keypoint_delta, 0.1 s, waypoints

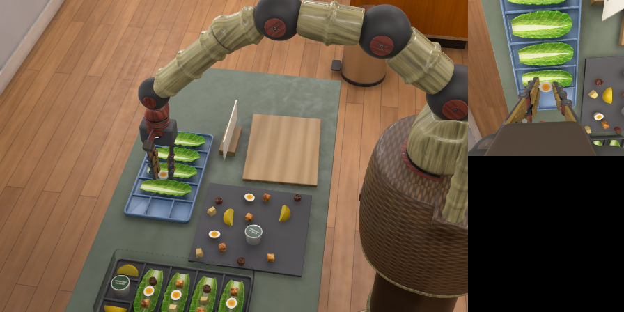R -208 1369 1386, 0 100 0, 98 0 -20, 29. Base. Camera 2316, 0 69 73, 100 1 0

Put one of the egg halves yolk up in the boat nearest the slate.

R499504500506500500497500501 B501501500
